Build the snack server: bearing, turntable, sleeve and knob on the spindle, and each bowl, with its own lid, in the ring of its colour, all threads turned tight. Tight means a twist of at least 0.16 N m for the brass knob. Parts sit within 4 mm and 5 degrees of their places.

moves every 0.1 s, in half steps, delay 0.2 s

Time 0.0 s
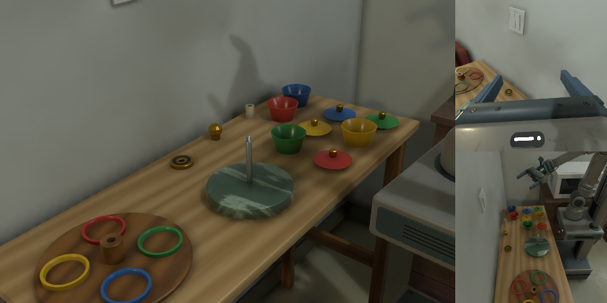C530 R530552518403525507500476597110e632501448

hold
R495512498
R488528497499500498495
R473556493499500492500
R459580488497498484496
R449594484496496476500
R444598484494496472495
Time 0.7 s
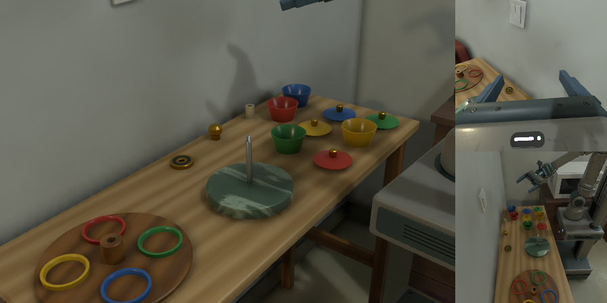C530 R526560517404529506499476597101e630500451

R441596481494498472500
R440594479494498472495
R437590478495496469500
R433586478495496469495
R428582478496498471500
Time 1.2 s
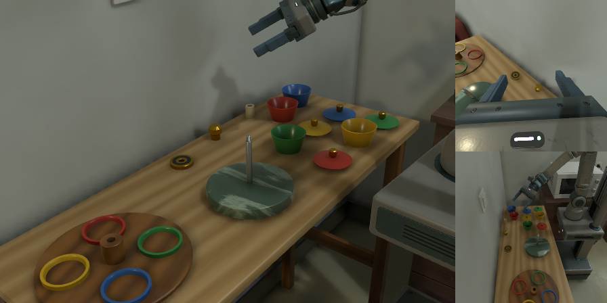C530 R511584512414551502491482598091e617499466

R427580476494498472496
R427578476493496470500
R427576474493496470496
R427576474496498471500
R429578475496498471500
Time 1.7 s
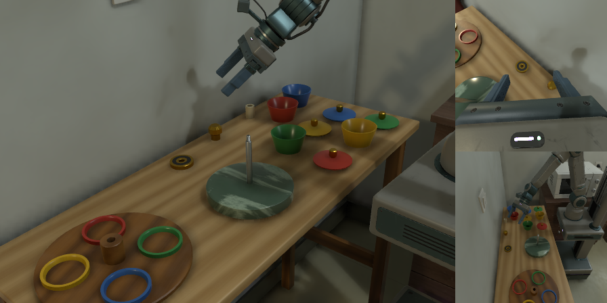C530 R493605506430571495484491598078e597504480

R433582478495498474500
R438584480496498476500
R453574484496498482500
R468556488
R482532495498500496500
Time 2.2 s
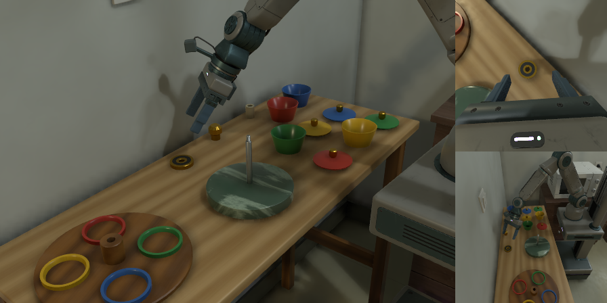C530 R476626500449585491481499598078e571516481

R493514499
hold
hold
hold
R498520495
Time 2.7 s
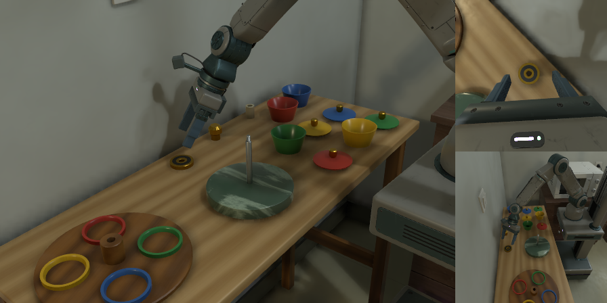C530 R473632499451587490480500598078e563522481

R493542490
R488562488
R485564491
R489550494
R492532497
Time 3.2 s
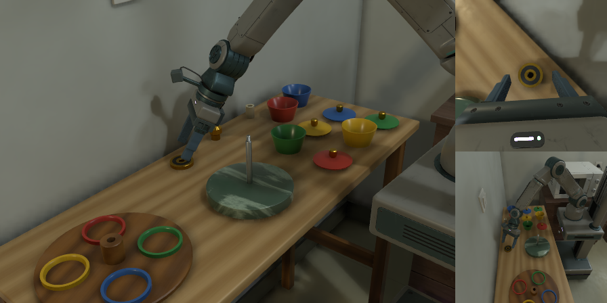C530 R471641497451587490480500598078e560526483

R497514499
hold
hold
R500500500500500500460
R500500500500500500460
R500500500500500500460
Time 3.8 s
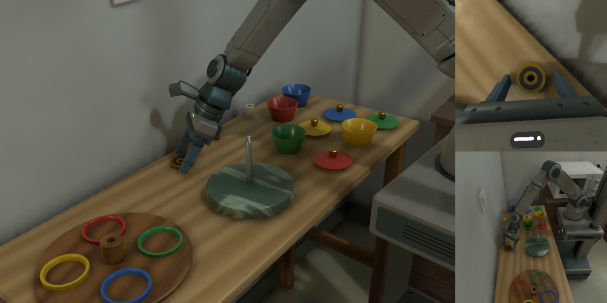C530 R470647497451587490480500598078e556531486

R500500500500500500460
R500500500500500500490
R500500500500500500490
R500500500500500500490
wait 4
R506480499
R514456498
R530424484500498500500
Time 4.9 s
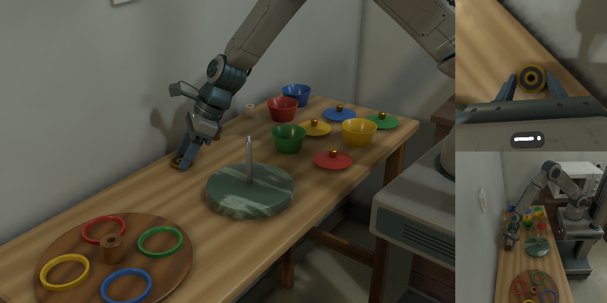C530 R470647497451587490480500598055e556530486

R544410471502496499500
R554404455502492499500
R562410448499492498500
R564416442499492498500
R568422436499492498500
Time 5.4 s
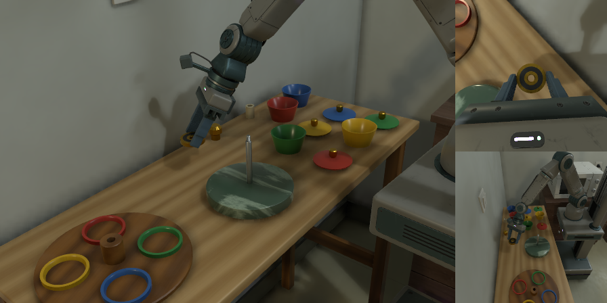C530 R479627490452587489477499597055e568518477

R570428431500490500500
R573434429500490500500
R576448426499492498500
R576466426499492498500
R562492439
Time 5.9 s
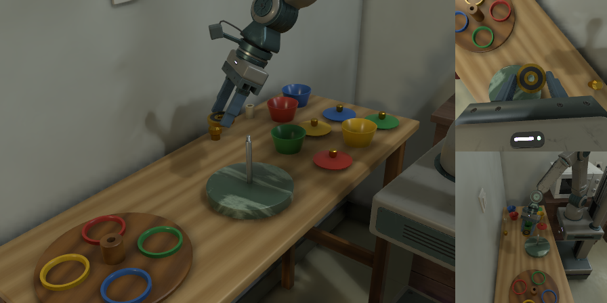C530 R497609474453587485470500595055e590505466

R543512460
R520516480
hold
R500498500500498500500
hold
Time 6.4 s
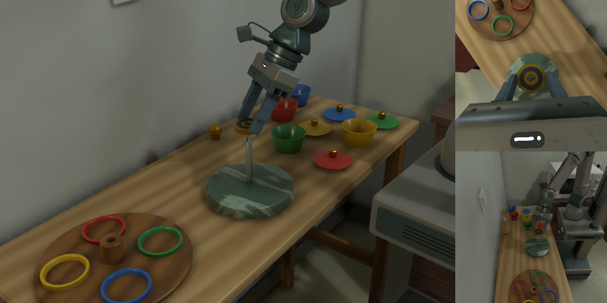C530 R508608462454587484467500594055e604501463

hold
hold
R501510502
R501522502
R499530503
R500530500501502502500
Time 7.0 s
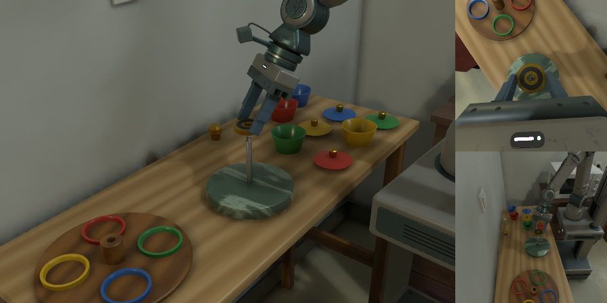C530 R508609462454587483466500594055e603501463

R500530500
R502532499
R501544502
R501558502
R501566502
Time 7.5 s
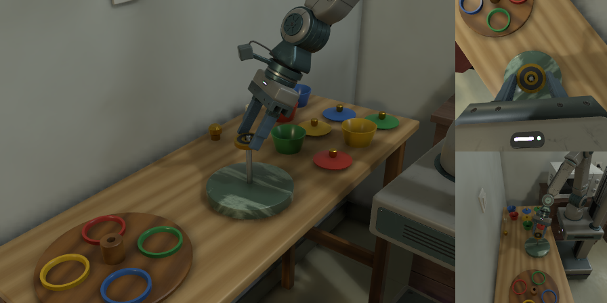C530 R508617462453587484467500594055e597502464

R500566500
R501560502
R503554501
R502544499
R500534500
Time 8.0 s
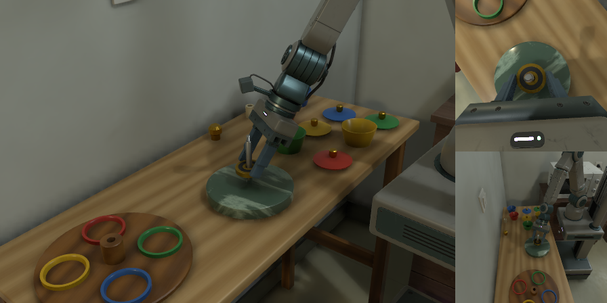C530 R508633463453587484467500594055e585507473

R501520502
R501506502
hold
hold
R500502500502498499523
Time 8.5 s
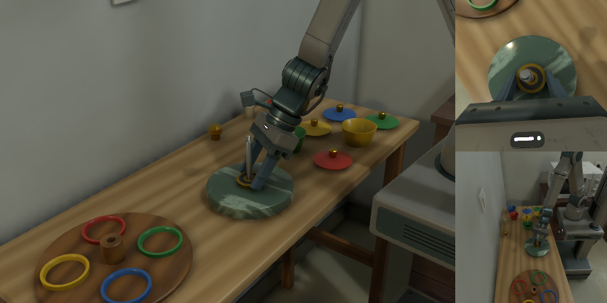C530 R508639463453587484467500594055e578510471

hold
hold
R500502496499500498500
hold
R501502497
hold
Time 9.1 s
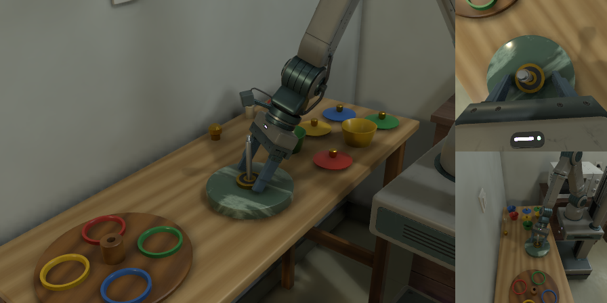C530 R508639463453587484467500594077e578510472

hold
R499484498
R498464496500500500497e532486518
R490454493501498502497e537484509
R483458486e526486484
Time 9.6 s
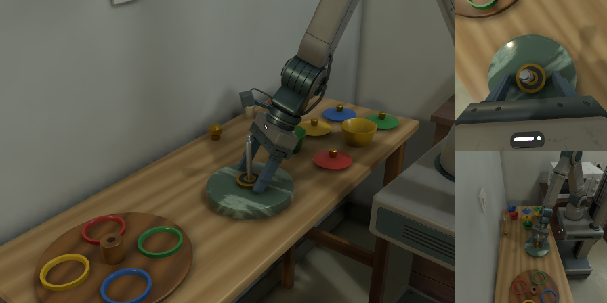C530 R508638462454587483467500594078e579510472

R476462482500496500500
R478462481
R468462473500494500500
R446466454500490500497
R427472437499484498500
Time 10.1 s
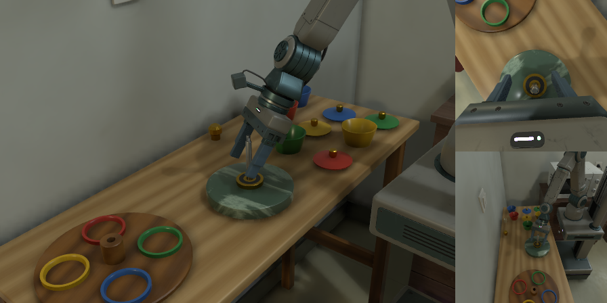C530 R504628459454587483465500594075e586507468

R419484429499484498500
R418492430500484500494
R417500428500484500500
R417506428500482500497
R418510430500484500500
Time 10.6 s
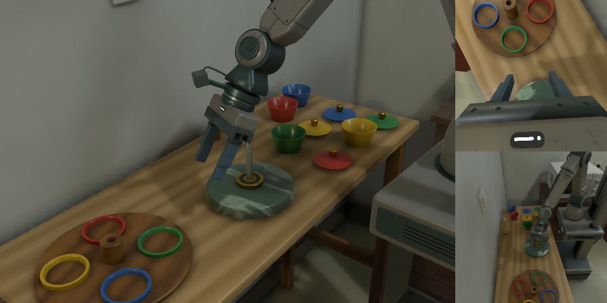C530 R487622445457587478454500589066e577511458

R418514430500484500496
R418516430498484501500
R418522432498484501500
R422524435501484502500
R434524442501488502500
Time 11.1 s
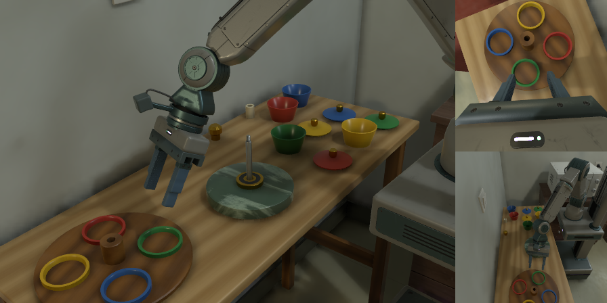C530 R466625427462588472441501581059e561523449

R450518457
R470510477498498501500
R487504491
hold
hold
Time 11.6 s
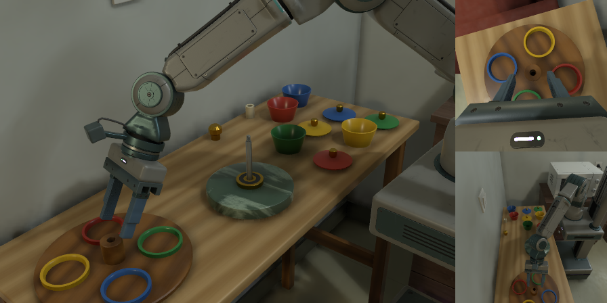C530 R451630414464588469435500576059e549536442

hold
R496518502
R492538501
R490554498502502499500
R490554493
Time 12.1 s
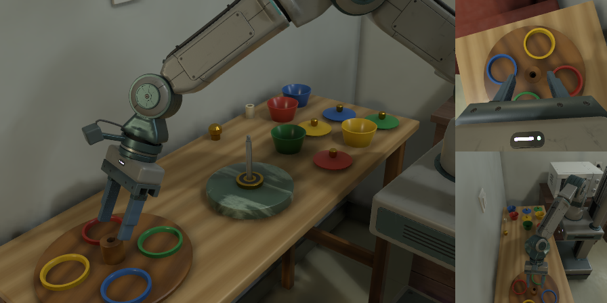C530 R450631414464588468435500576059e548537442

R492542493
R494528496
R497514499
hold
hold
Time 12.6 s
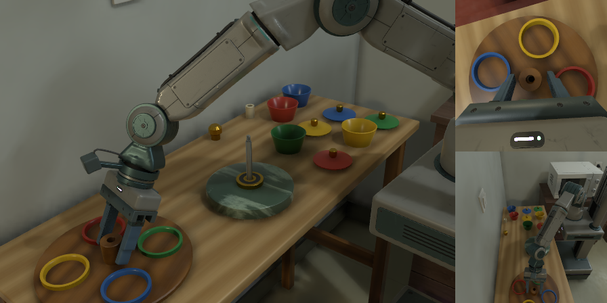C530 R448643413464588469435500576059e544544441

R500498500500500500460
R502498499500500500460
R502498499500500500460
R500500500500500500490
R500500500500500500490
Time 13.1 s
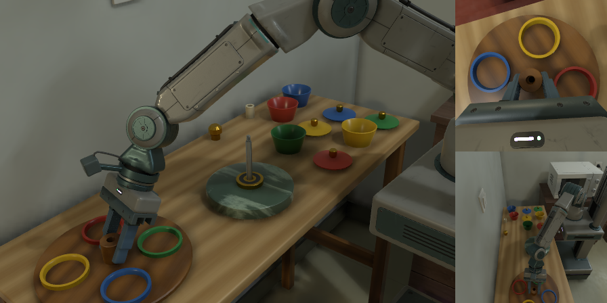C530 R448644413464588469435500576037e543545441

R500500500500500500490
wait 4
R503482503
R510460507
R518428516
R529406526499504503500
R539400537499508503500
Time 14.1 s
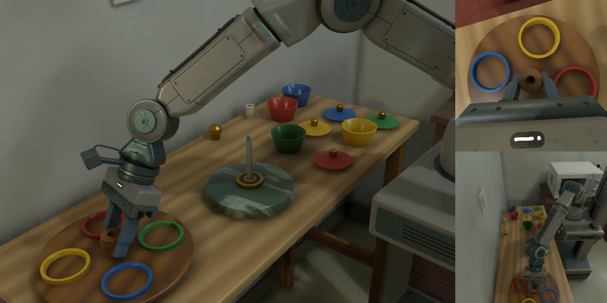C530 R449639414464588469435500576038e545543441

R550406543500512500500
R557416549500514500500
R563422552500514500500
R569430559500514500500
R572438562500512500500
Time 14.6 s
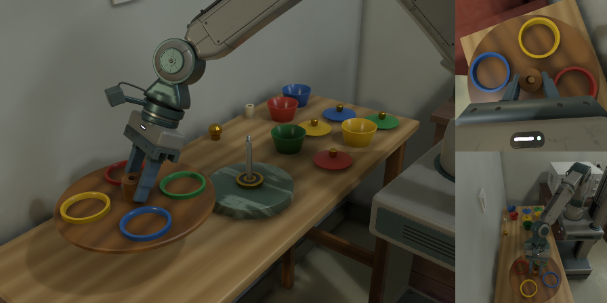C530 R460617424461588473442500582038e559525445

R576448564500512500500
R579454567500514500500
R582462568500514500500
R582470570500514500500
R585478571499514498500
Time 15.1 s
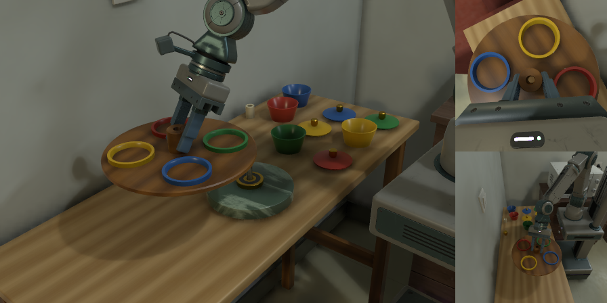C530 R479603439458588477452500588038e579510451

R586488573500514500500
R582500570500512500500
R578514565500510500500
R560520550
R540522535500504500500
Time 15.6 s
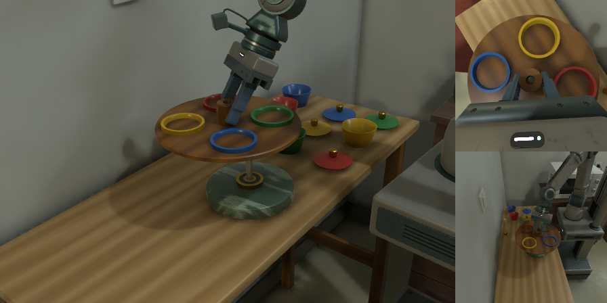C530 R500600457455588482462500593038e599502459

R519514518
hold
hold
hold
hold
R501508497500500500500
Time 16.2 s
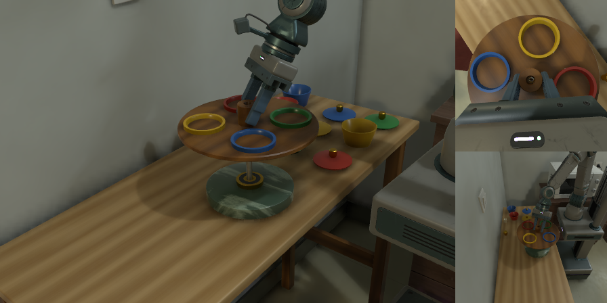C530 R507604463455588483465500594038e605501461

R503522497
R504530498501500497500
R503532501
R501534502
R501540502
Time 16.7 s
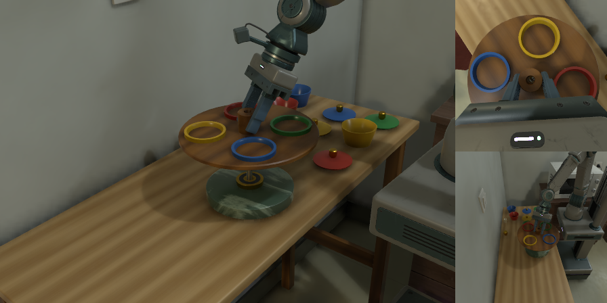C530 R508609462456588483465500594038e602501461

R502552499
R503564501
R503572501
R503570503
R503554501
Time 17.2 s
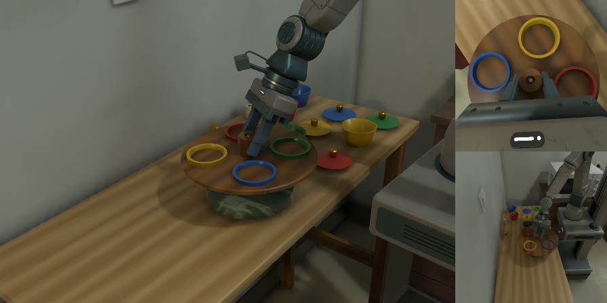C530 R508623462456588483465500594038e593504461

R503534501
R502514499
hold
R501498502
hold
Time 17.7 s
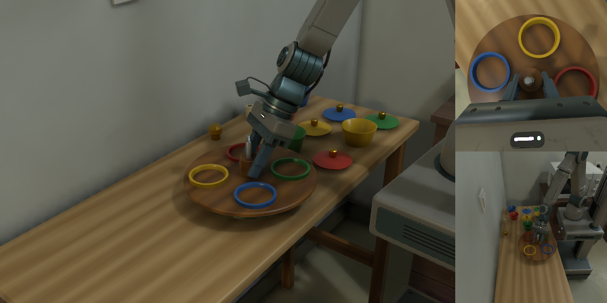C530 R508633462456588483465500594038e583508465

hold
R500500500500502500520
hold
R502500499500500500500
hold
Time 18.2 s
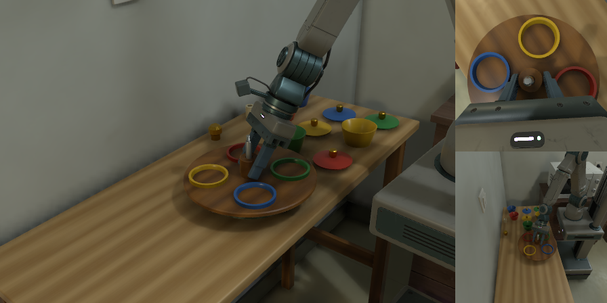C530 R508633462456588483465500594057e582508465

hold
hold
R509482505
R519462513
R528446538501506502500
R530444566500512500497
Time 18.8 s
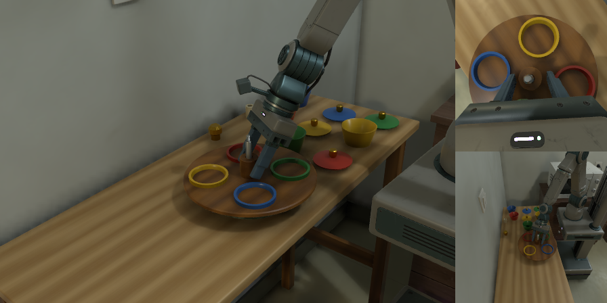C530 R509631463456588483465500594058e584507465

R523456593500522500500
R516472607500530500500
R508488613500534500500
R502498616500534500497
R498506617500536500500
